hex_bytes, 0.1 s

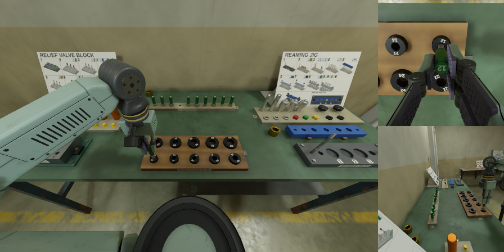R -138 368 252, 0 100 0, -100 0 0, 15. Base. Head 0 46. Camera 475, 0 72 69, 100 0 0

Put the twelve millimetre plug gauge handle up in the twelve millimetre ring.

8007FC849800800800ED0800800800800800
